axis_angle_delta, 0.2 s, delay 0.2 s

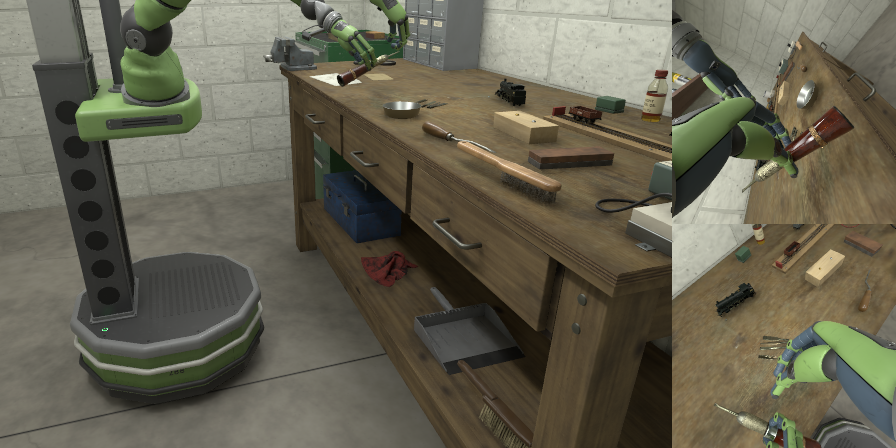R 723 -222 1084, 25 58 -78, 39 -79 -46, 12, tips 15 28 147, 23 55 144, 6 55 144. L 680 -128 1002, 55 -15 -82, -12 96 -25, 23, tips 15 -23 147, 23 -62 144, 6 -61 144. Camera 90 -1688 1230, 27 87 -41, 95 -30 -1

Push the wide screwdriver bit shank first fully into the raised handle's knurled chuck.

right position: -4.5 -9.6 0.5; rotation: -0.34 -0.86 -0.38 9.1; gripper: 1.3; thumb: 0.0 0.0 0.0; index: 0.0 0.0 0.0
left position: 3.3 -0.1 -2.3; rotation: 0.40 0.84 0.37 14.2; gripper: 0.8; thumb: 0.1 -2.3 -0.1; index: -0.2 1.7 -0.7; middle: 0.0 0.9 -0.4
